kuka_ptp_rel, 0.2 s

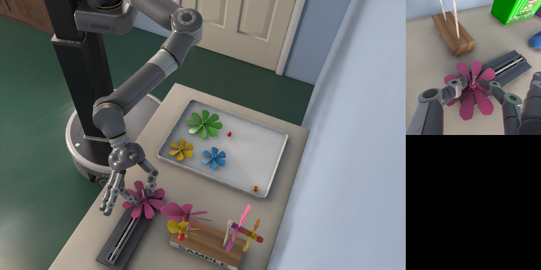R joints 23 95 -76 100 120 83 -26, 336 -672 72, 45 -55 -71, -74 -67 5, 25, tips 0 -25 176, 30 124 158, 0 23 178, -30 123 158. Torso joints 779. Camera 546 -1182 1120, -4 59 -80, 99 13 5

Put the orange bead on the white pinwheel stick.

PTP_REL {A1 -0.11, A2 -0.82, A3 -0.48, A4 0.45, A5 -1.05, A6 0.40, A7 0.05}
GRIP(24.2)
